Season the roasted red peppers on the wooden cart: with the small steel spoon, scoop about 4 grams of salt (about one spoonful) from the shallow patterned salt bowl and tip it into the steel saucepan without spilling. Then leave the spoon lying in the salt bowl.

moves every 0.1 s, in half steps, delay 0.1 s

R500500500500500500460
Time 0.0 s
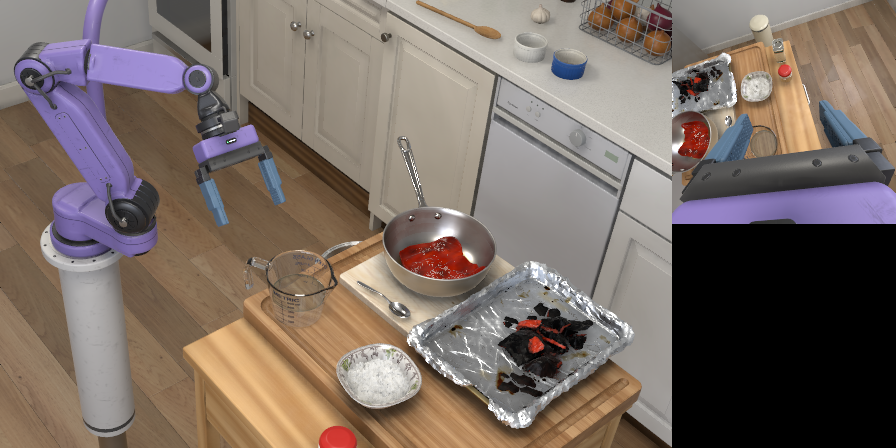C539 R485748556538573444416502446094e397711601

R503502503500500500460
R511506506502500501460
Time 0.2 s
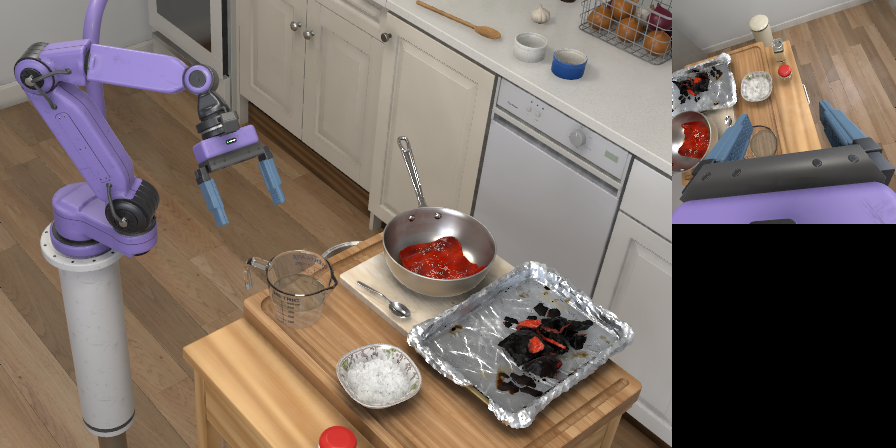C539 R485748556538573444416502446094e397711601

R521514512503498503460
R532520521503496503464
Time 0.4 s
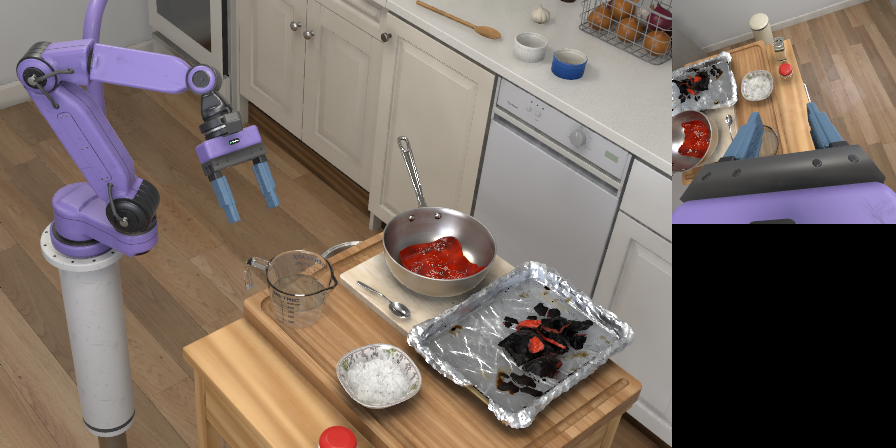C539 R486749557538574445416502445054e398711601

R546530530505496504500
R557538534506496505500
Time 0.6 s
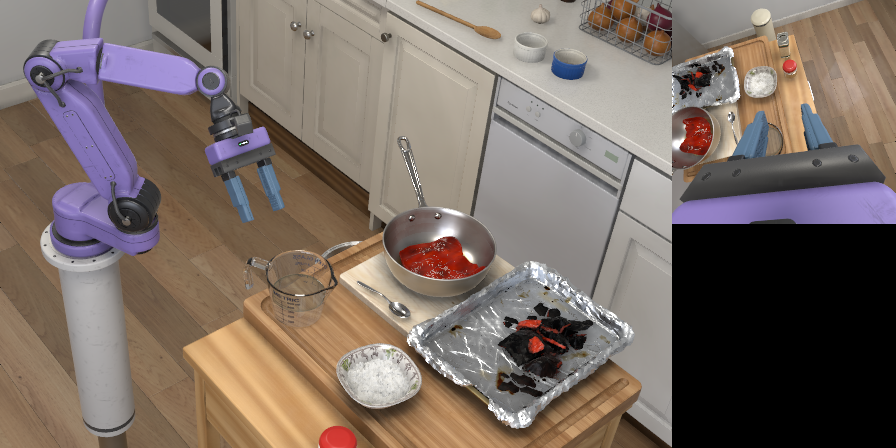C539 R490752560538575446417502444031e401710600

R564544539508494506500
R567546542506494508500
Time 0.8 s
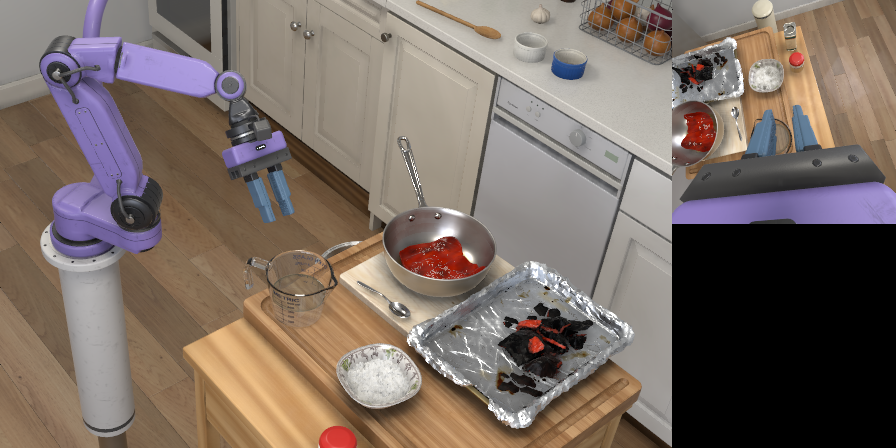C539 R497757564537577449418501443026e407707600

R568548543508492506500
R567552542508492506500
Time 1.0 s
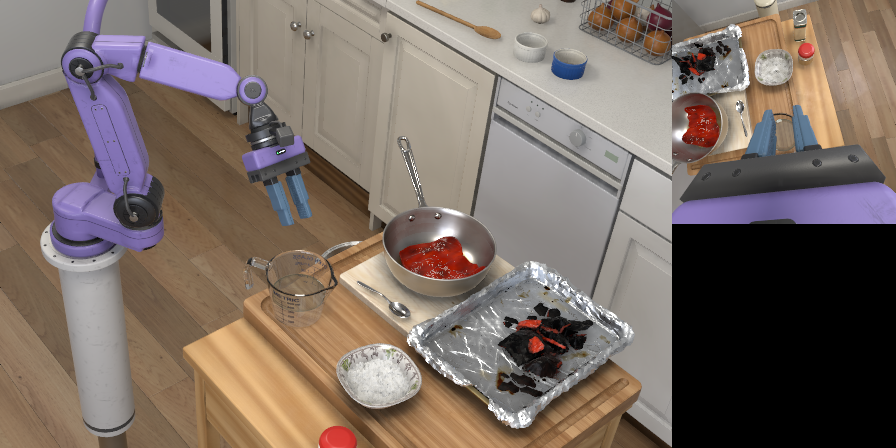C539 R505762569535580452419500441026e416705600

R565554540508494506500
R565554540508494506500
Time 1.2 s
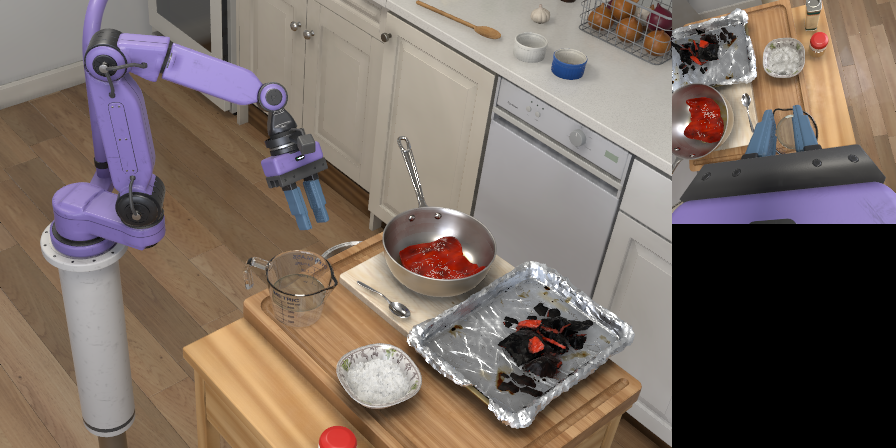C539 R512768574535582455421499438026e425704600

R564556539509492505500
R559560538509492505500
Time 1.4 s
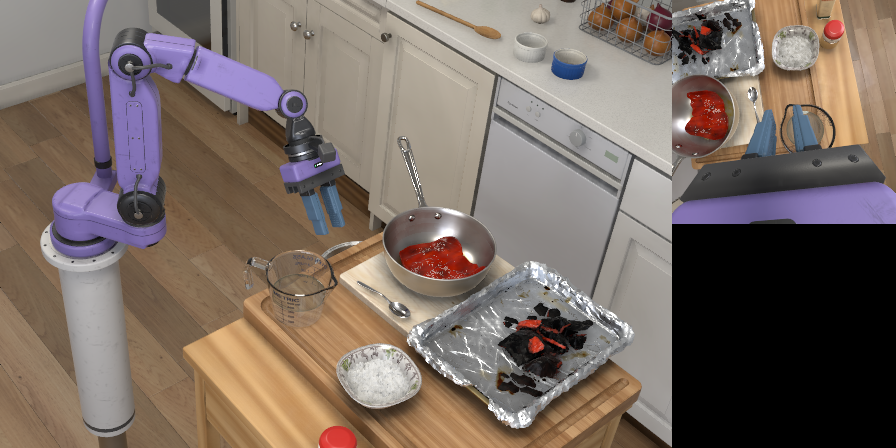C539 R519774578533585458423499437026e435703601

R555562537506494505500
R553562533506494505500
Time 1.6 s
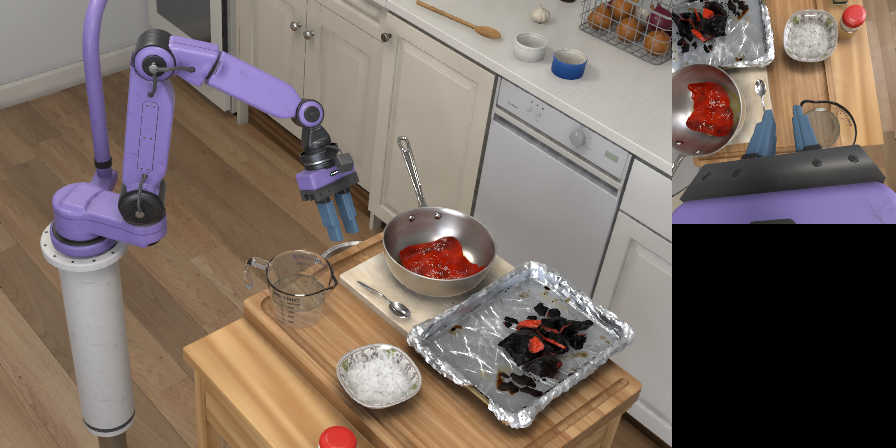C539 R527783584532587462425499434026e448705603

R546556530507492504500
R535546523506494502500
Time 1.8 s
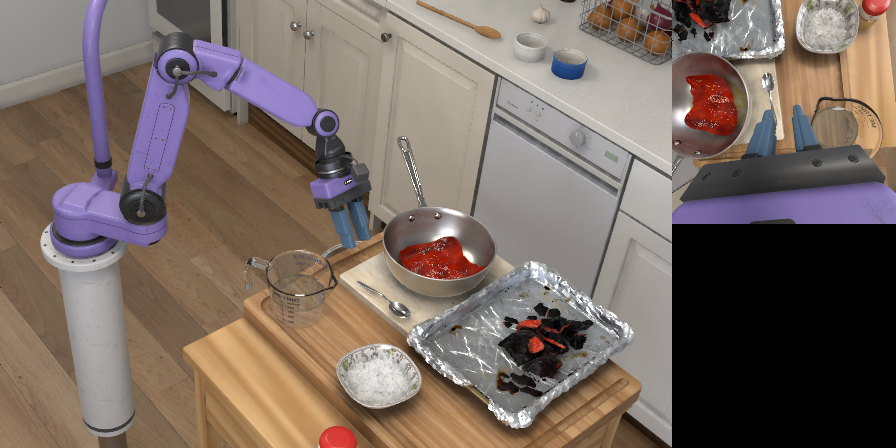C539 R532788586531588465426499433026e453706603

R526534516503496503500
R515522510503498503500
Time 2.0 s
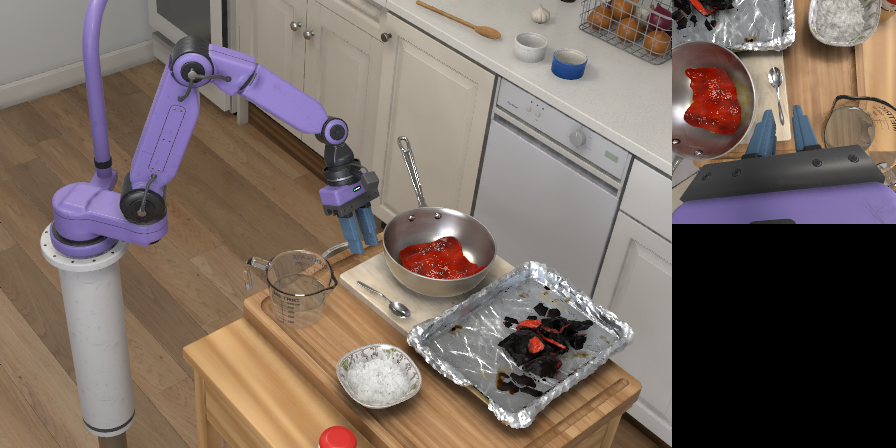C539 R535793589531589467427500431026e458707604

R506512505
R502504501
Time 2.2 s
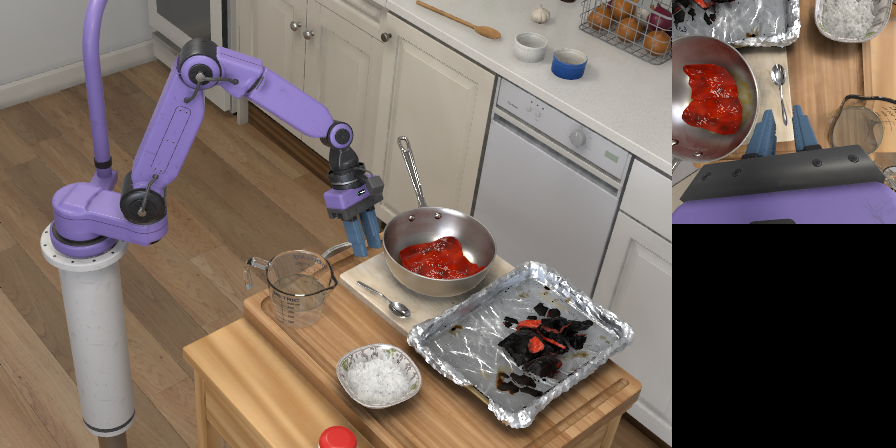C539 R536795590530590468428500431026e461709604

hold
hold
R500502500
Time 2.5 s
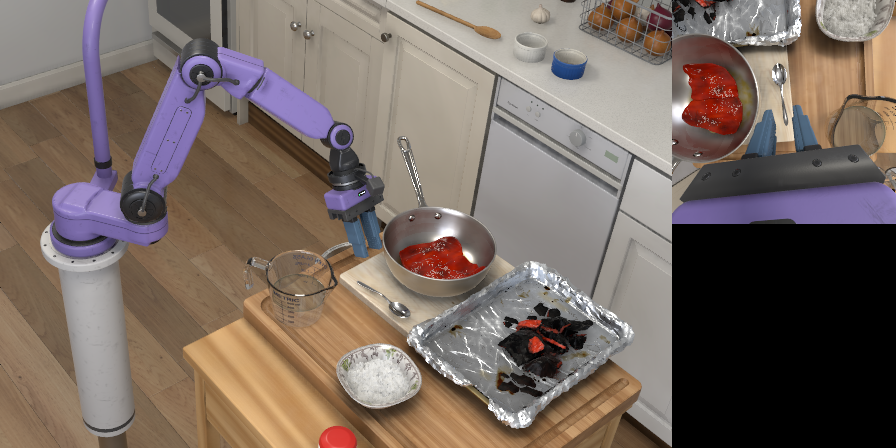C539 R537795590531590468428500431026e462709604

R501508498
R503518500
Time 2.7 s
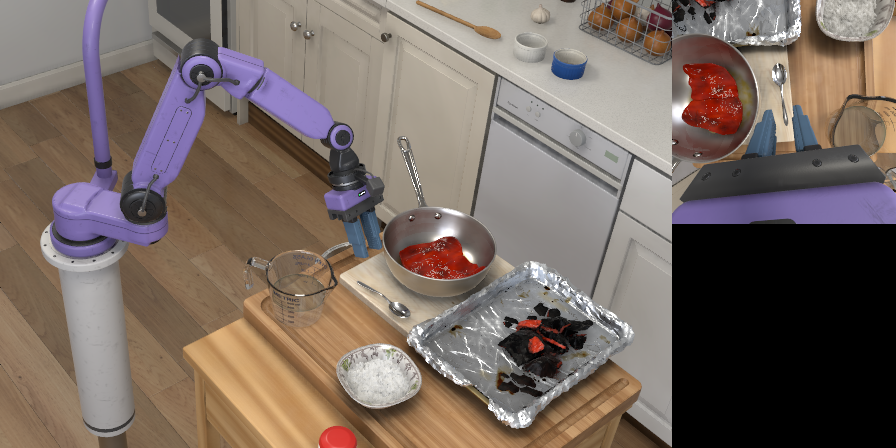C539 R537796590531590468428500431026e462709604

R504534498500502500500
R507548498
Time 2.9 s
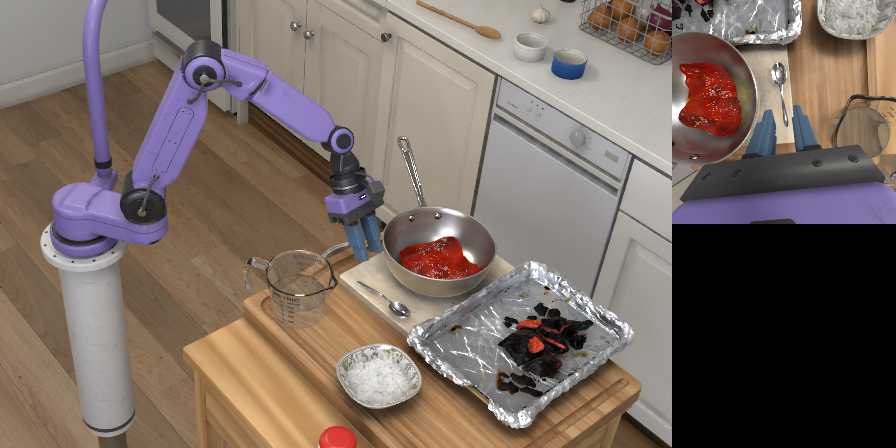C539 R537798590531590468427500431026e463709604

R510558498500502500500
R510560498
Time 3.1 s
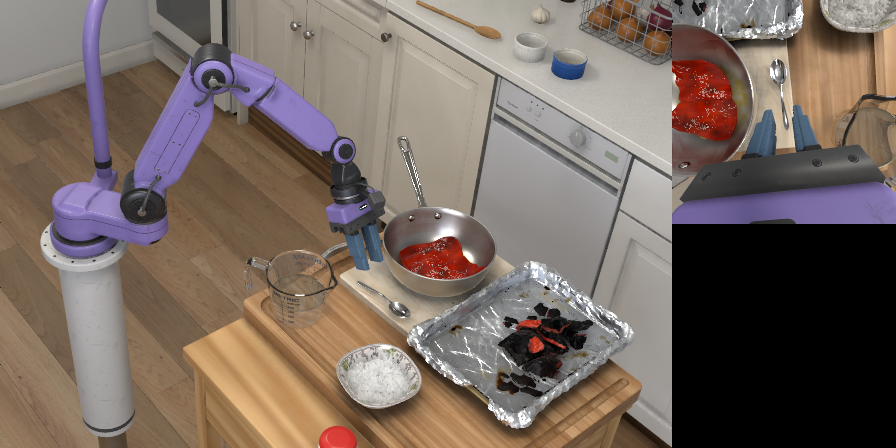C539 R538804589530590467427500432026e467711605

R507554498500502500500
R504544498
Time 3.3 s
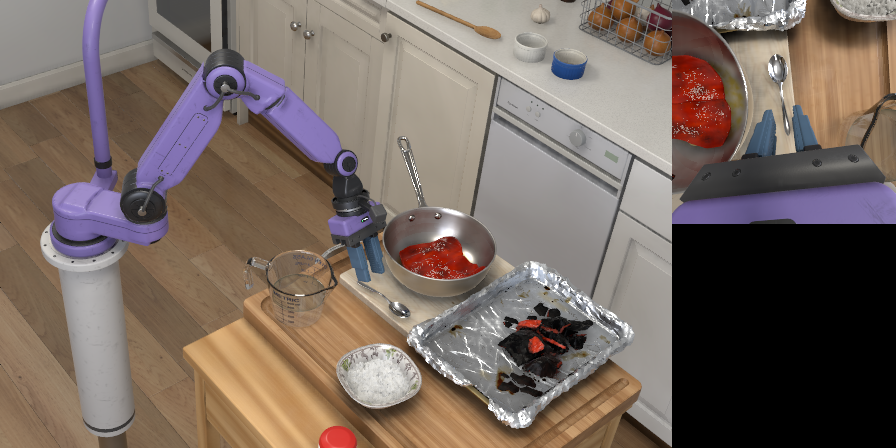C539 R539811589530590467427500432026e471714605

R504534498
R504526498
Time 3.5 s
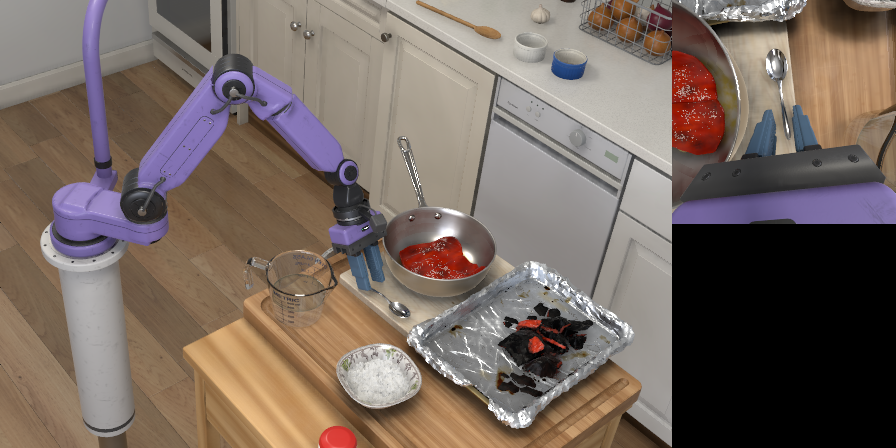C539 R539815589530590467426500433026e475716605

R501516498
R501508498
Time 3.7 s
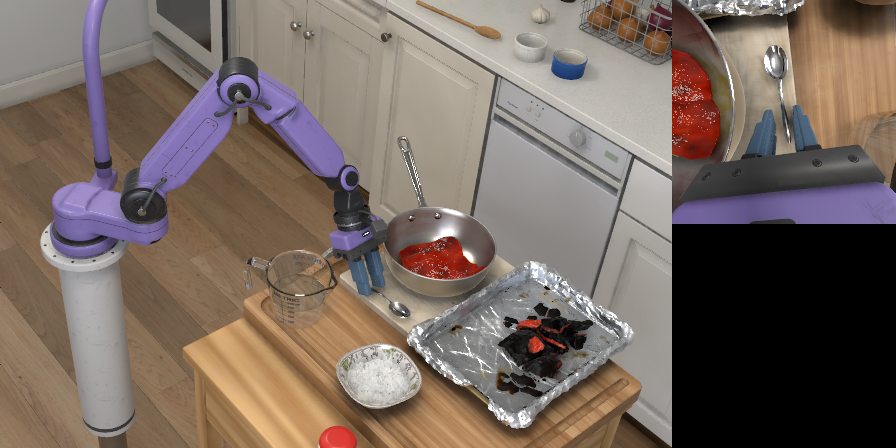C539 R540818589530590467426500432026e477717605

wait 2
R500508497500500500474
R498508496
hold
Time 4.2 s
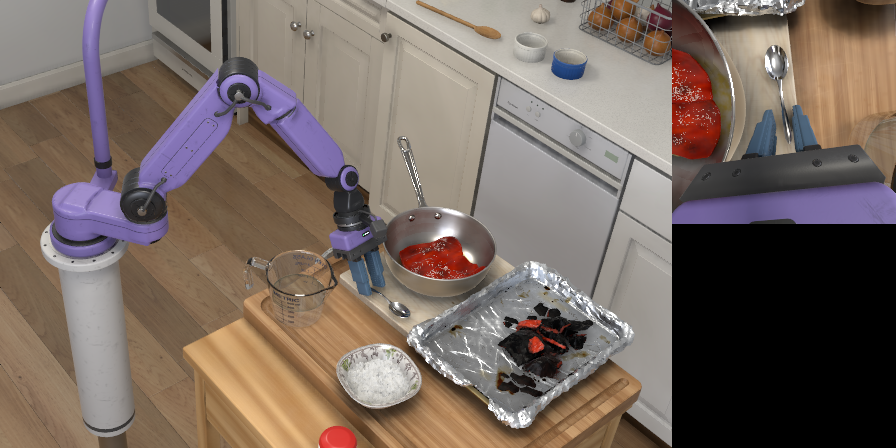C539 R540818589530590467426500432026e477717605

hold
hold
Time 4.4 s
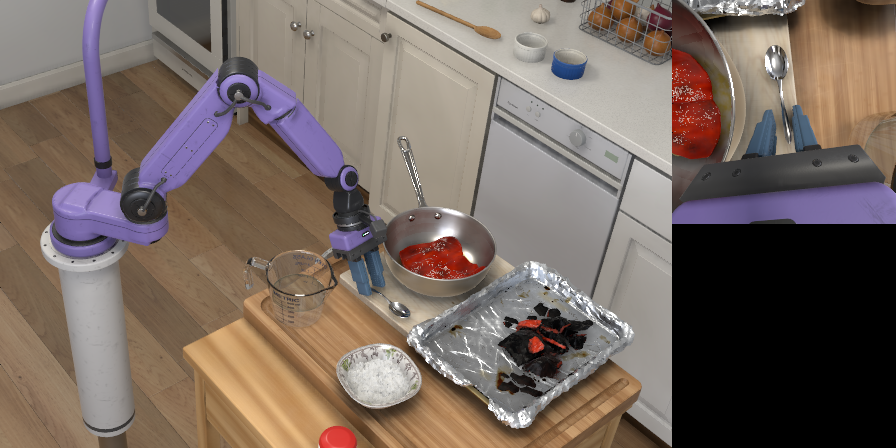C539 R540818589530589467426500432026e477717605

hold
hold
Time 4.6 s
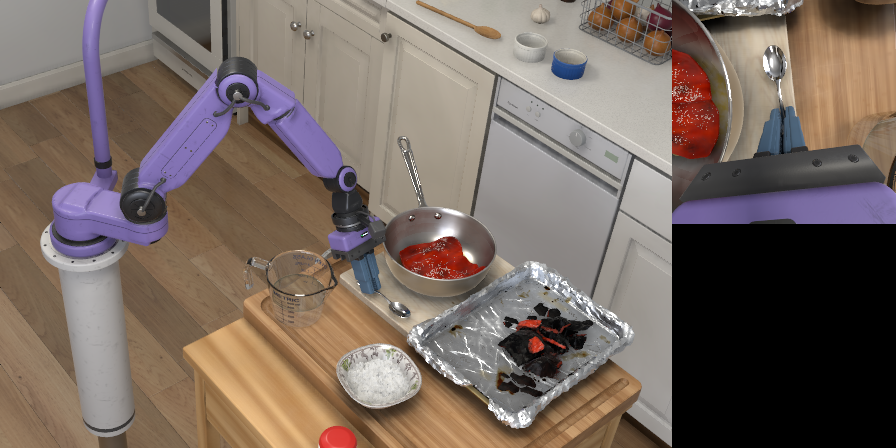C539 R539818588531590468426501432008e477717605

R501508498
R501502498
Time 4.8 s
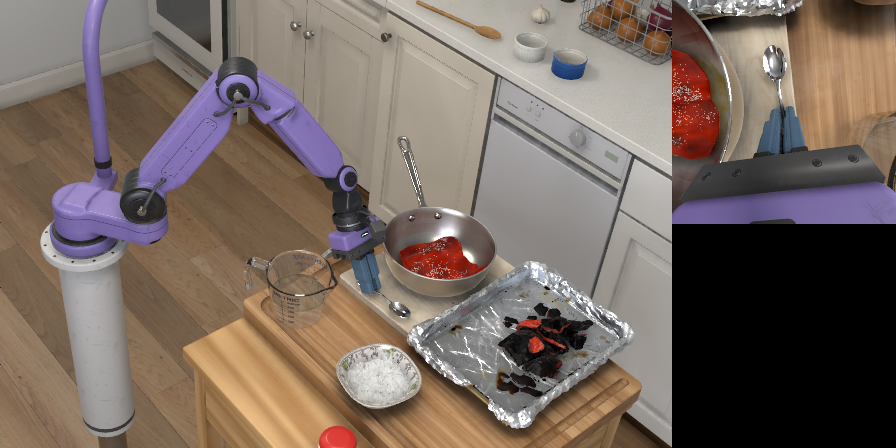C539 R539818588530590467426500432008e477717605

R500494497
R498476496
R498458493
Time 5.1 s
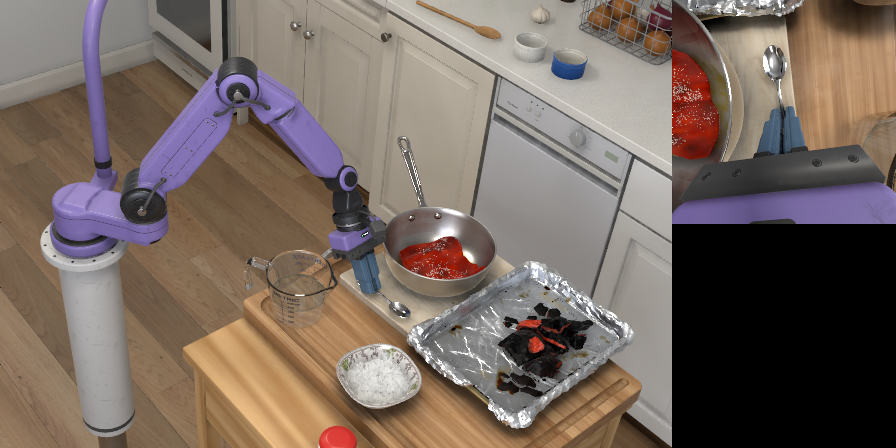C539 R539817588530590467426500432008e476717605

R496444486502500501500
R494432479503500503500
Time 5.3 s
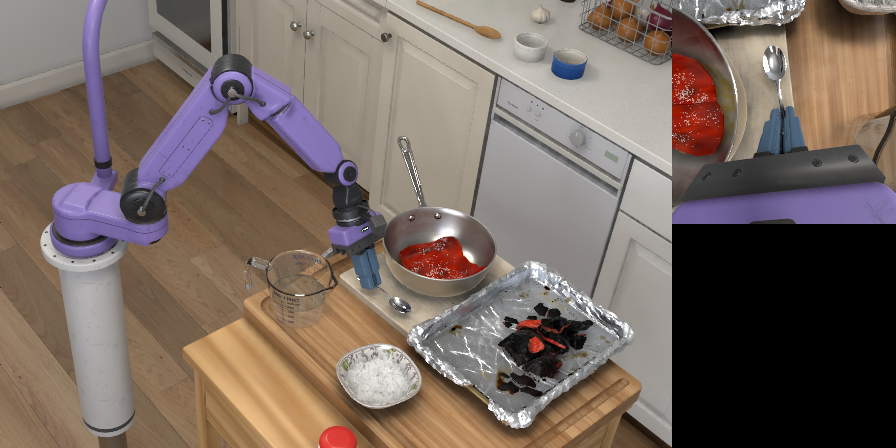C539 R539813588530590467426500432008e474715604

R490424471503500503500
R488422464503500503500
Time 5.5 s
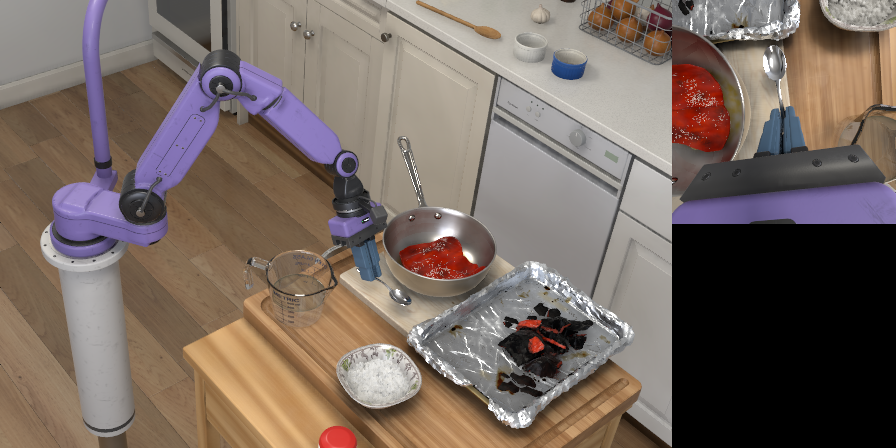C539 R538805585529590468426500432008e469712603

R486434457505500504500
R484452450506502505500
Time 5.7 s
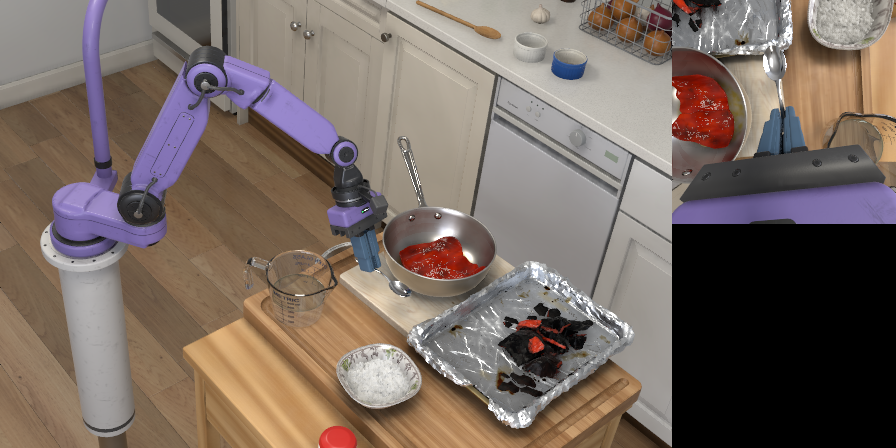C539 R537796581529591470426500432008e463710600

R482476444506504508500
R479498437506504508500
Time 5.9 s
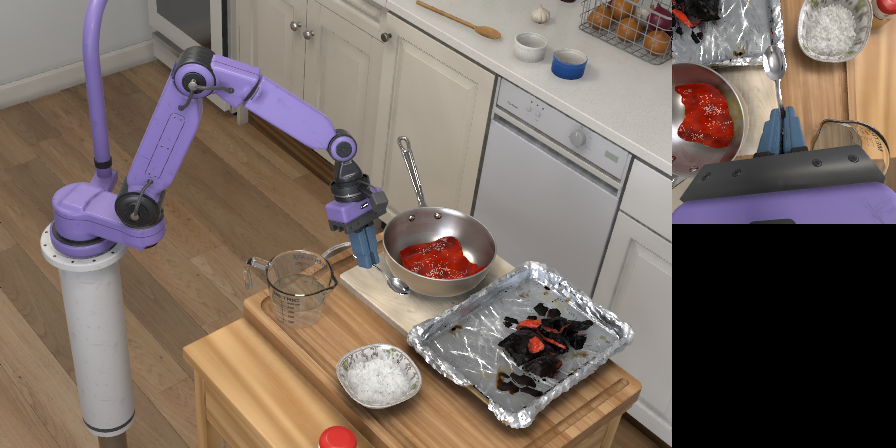C539 R535791576527592472426501433008e460709597

R477516430508506506500
R476524429509506508500
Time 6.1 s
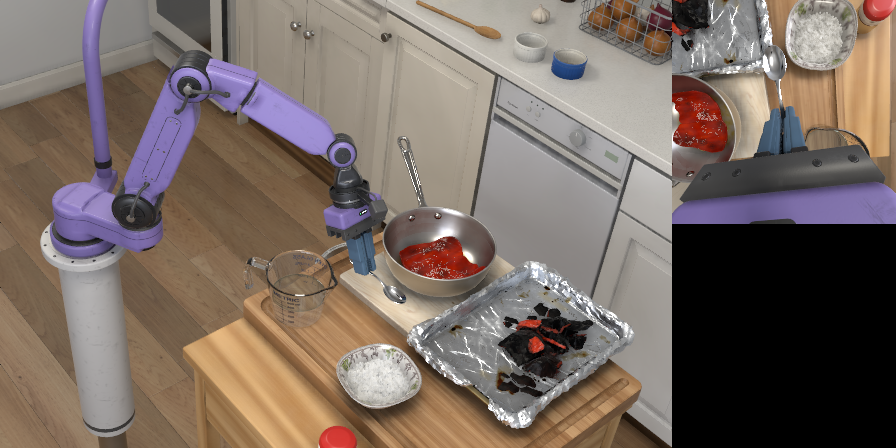C539 R533790569523594474425500434008e459709593

R478524435509506508500
R483520445506506505500
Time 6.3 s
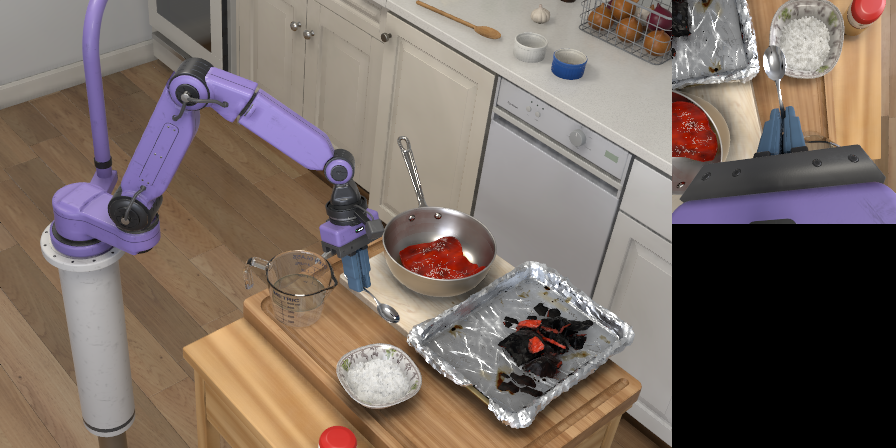C539 R531793561520595477423500436008e460710589

R488516461505504504500
R493508477
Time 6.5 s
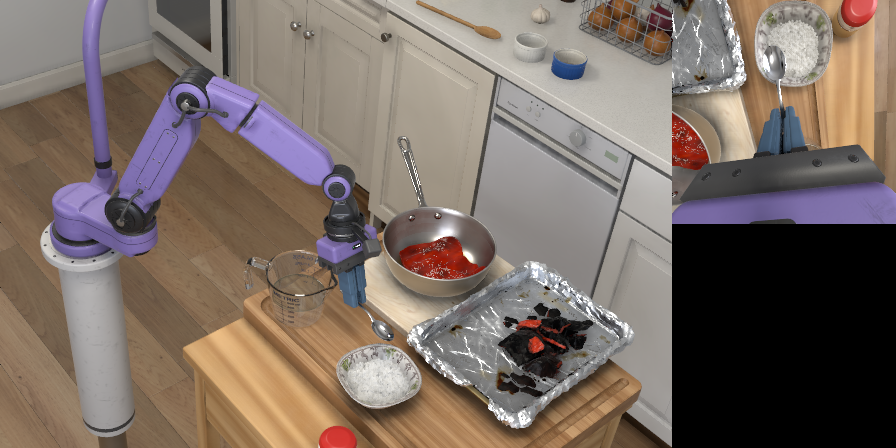C539 R529795555517596479422500438008e461711585

R498504490
hold
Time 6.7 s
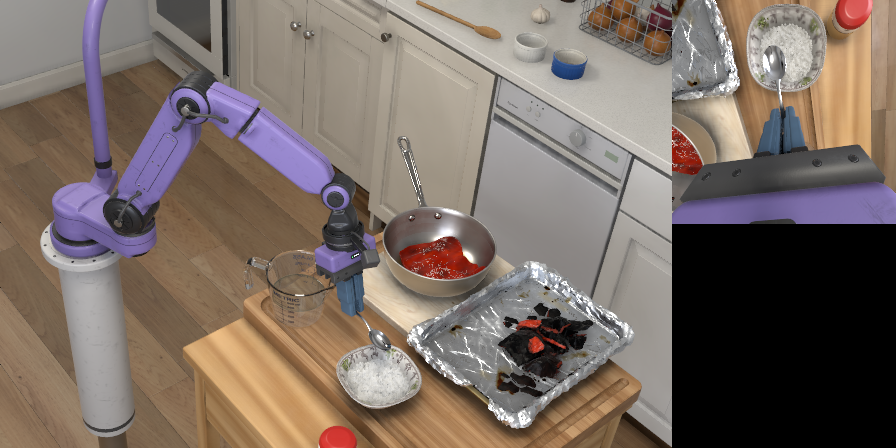C539 R528796552516597480421500438008e462712583

hold
hold
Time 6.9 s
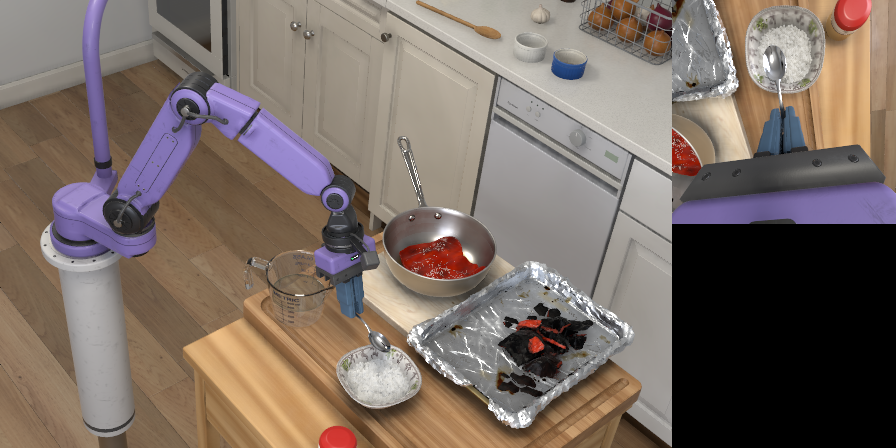C539 R528797551516597480421500438008e462712583

R497502500505500504500
R496504502509500508500
R493508499515500513500
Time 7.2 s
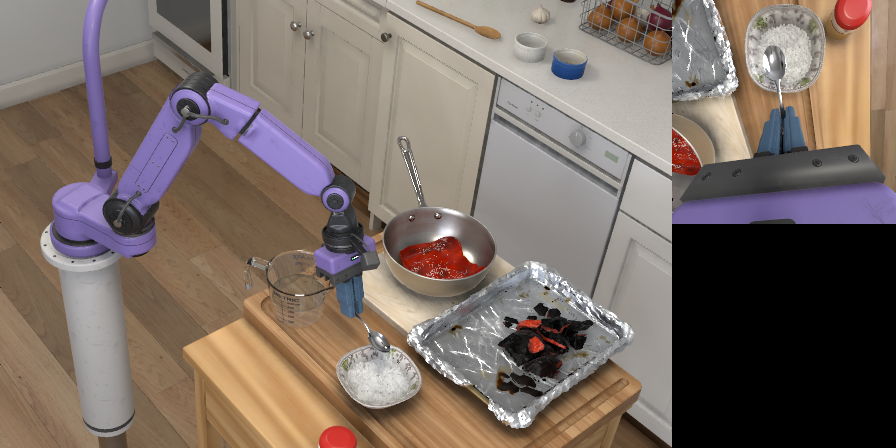C539 R528797552515597481421500438008e462712582

R487512500522502518500
R487514500528502520500
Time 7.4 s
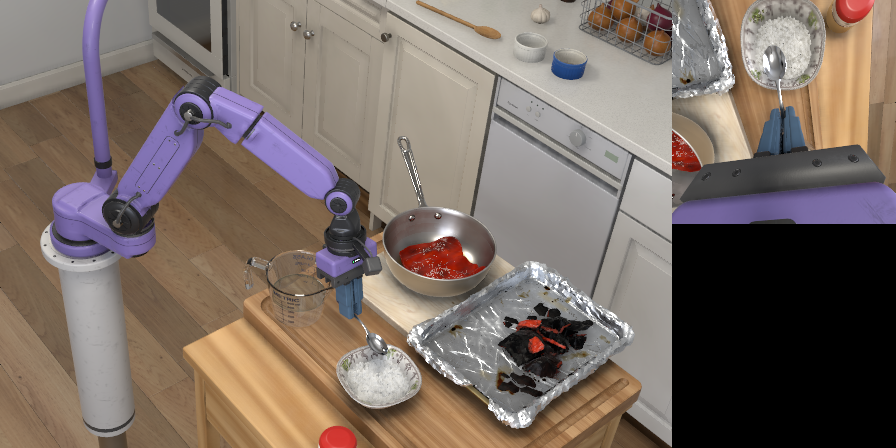C539 R527798552510599487421500438008e464713580

R490516500528500520500
R493518496520500516500
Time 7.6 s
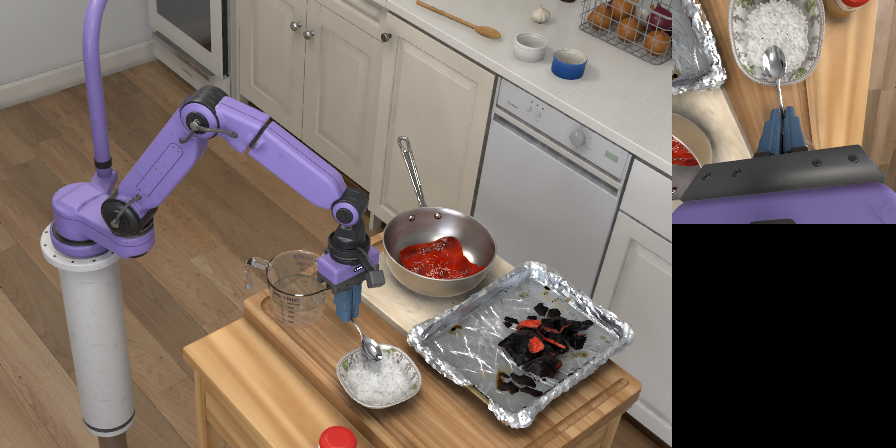C539 R525799552502600497421500439008e467716577

R496518492514502511500
R504520488508502506500
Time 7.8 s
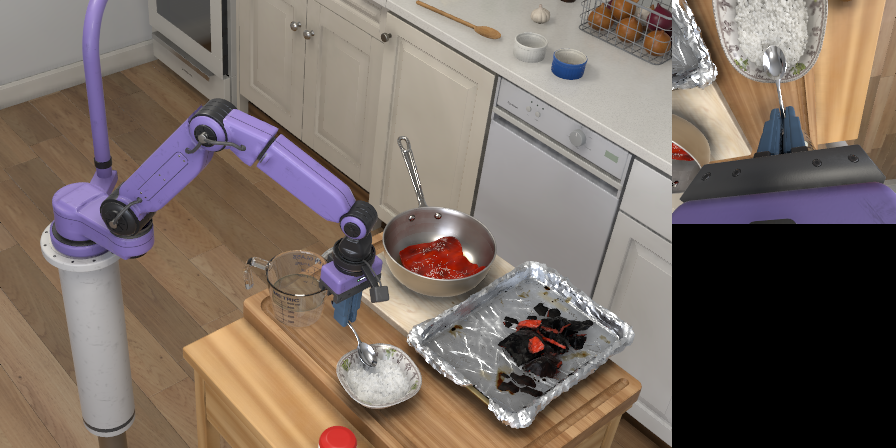C539 R524801551495600505421499439008e470719574

R510520485
R514518483
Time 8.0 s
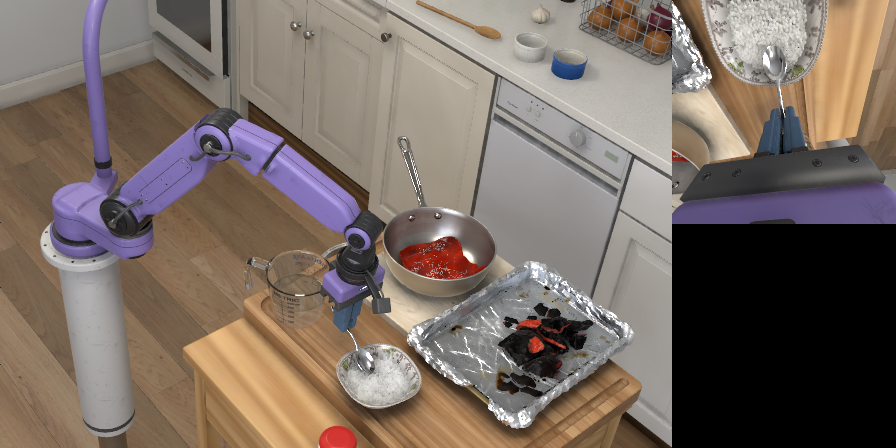C539 R525803550492599509420499439008e473722572

R512514482498500499500
R512510482
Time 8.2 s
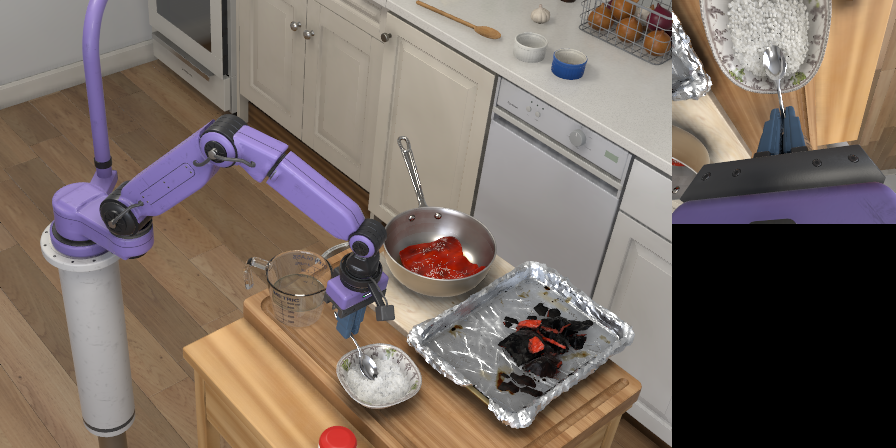C539 R526805548492599509420499439008e474724570

R512506482497500497500
R514504483
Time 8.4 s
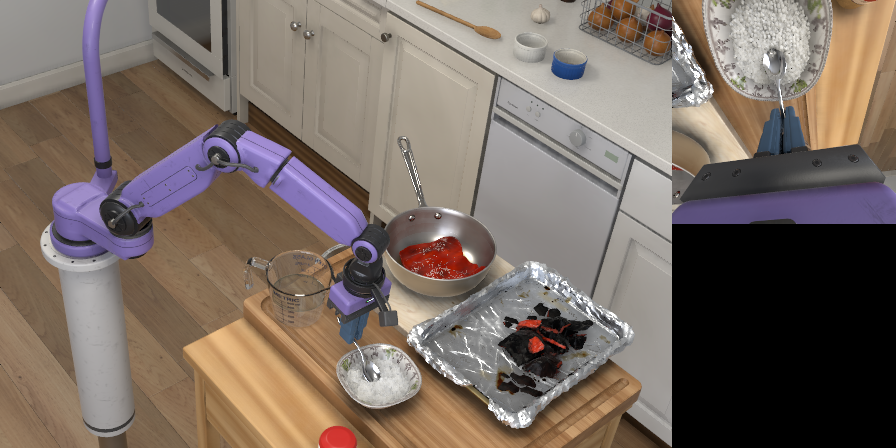C539 R528806546493599508420499439008e476725569

R515502481497500497500
R513496485
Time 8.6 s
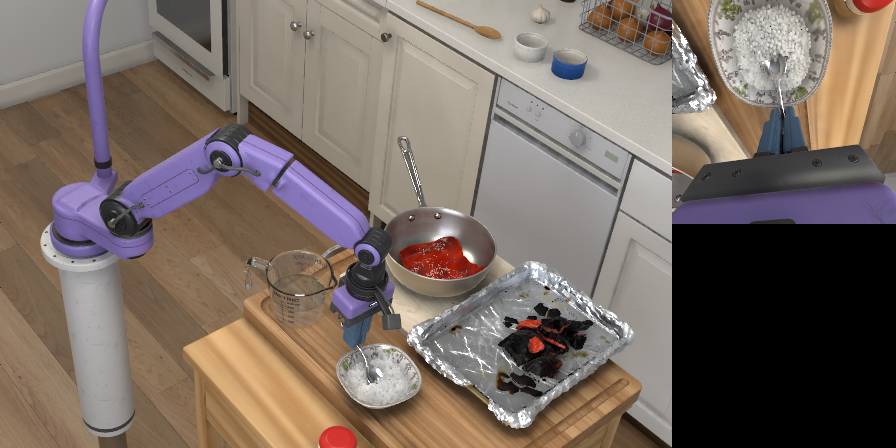C539 R529807544493600507420499439008e476727568

R508488491
R504482495498500499500
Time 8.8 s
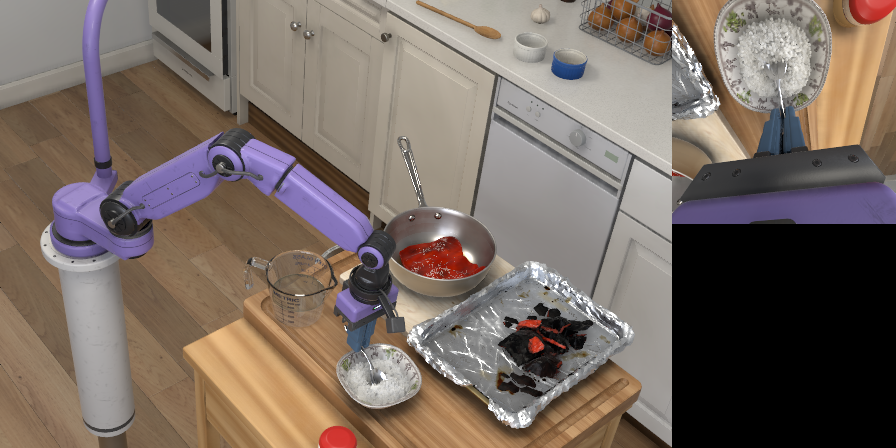C539 R531806542494600507420499439008e477728568

R501478498
R500476503498500499500
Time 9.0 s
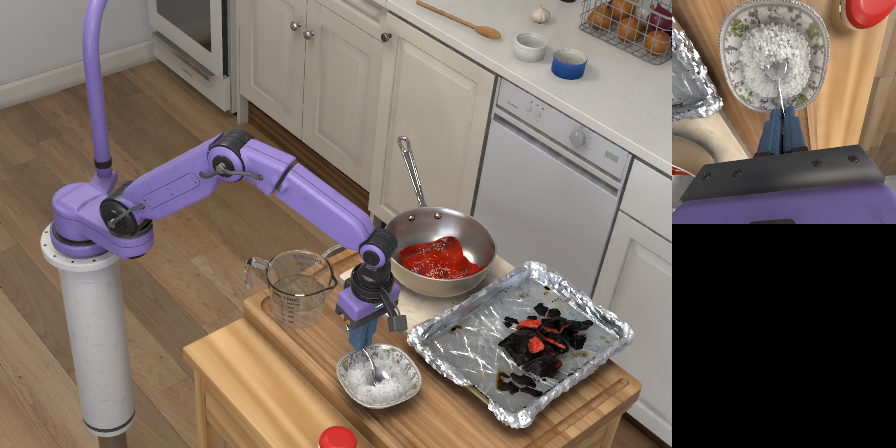C539 R531805542494600506420499439008e477728568

R499478504497500497500
R495486506491498492500
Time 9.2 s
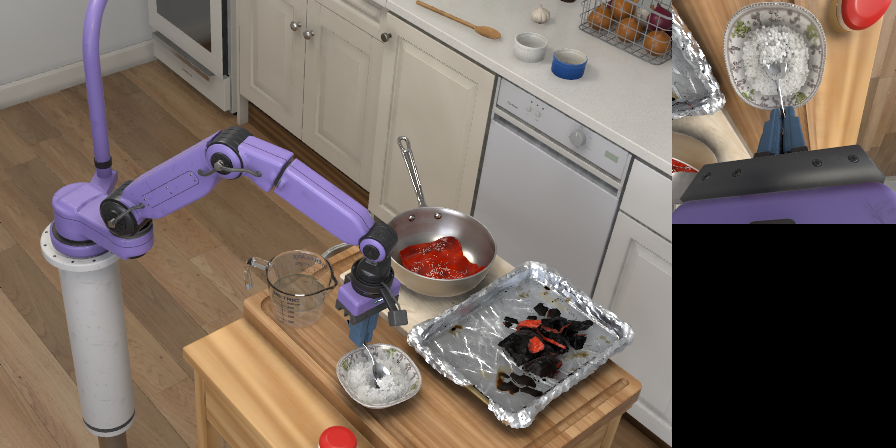C539 R531802542495600506420499440008e476727568

R494492508485498487500
R492498509477500484500
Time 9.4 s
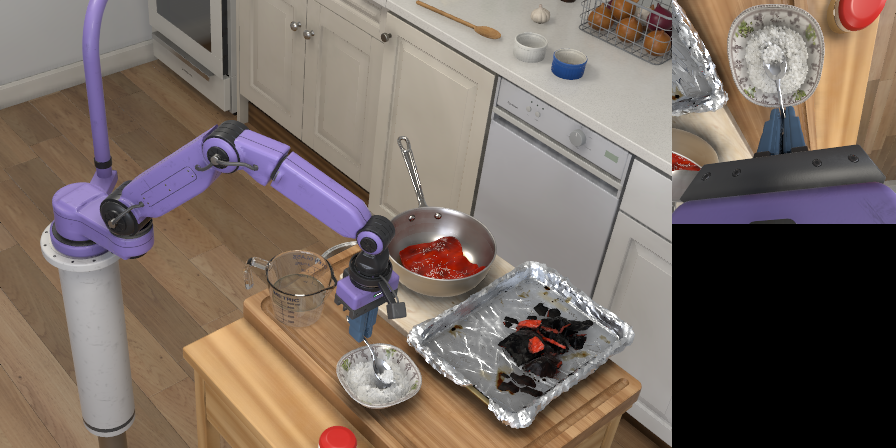C539 R530800543499600501421500439008e472722571

R492502509472502480500
R494504511471500479500
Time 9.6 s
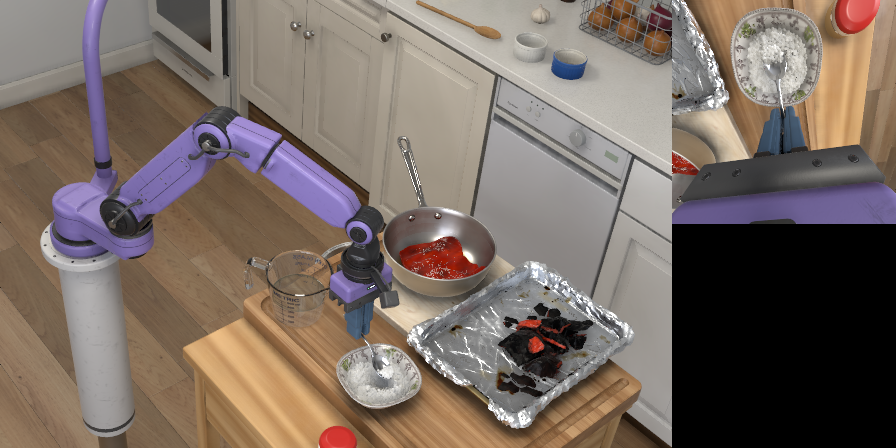C539 R530800543504600494421499439008e470719573

R494504508472500480500
R495502506472500480500
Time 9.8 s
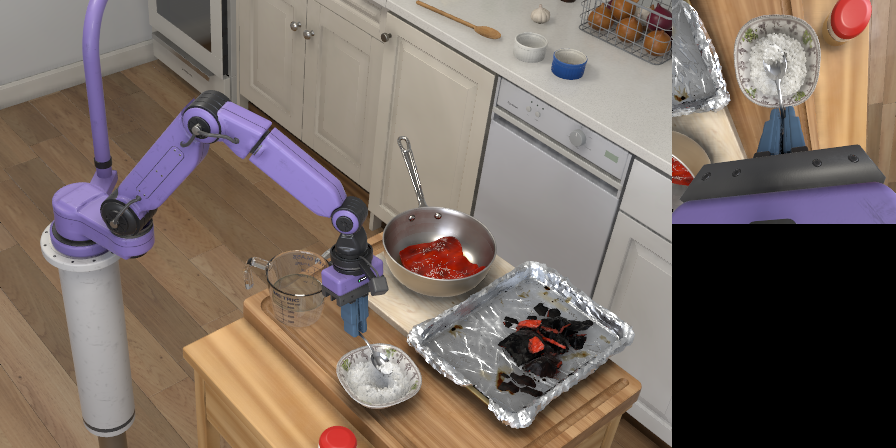C539 R529800544512598483421499439008e466715577

R495500503472500480500
R497500503472500480500
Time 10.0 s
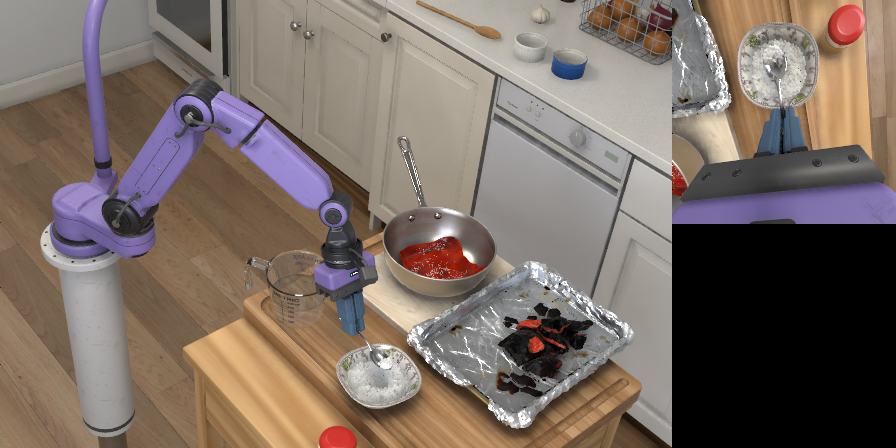C539 R528801545520594473420499439008e463713581

R499500502477500481500
R499498502483500486500
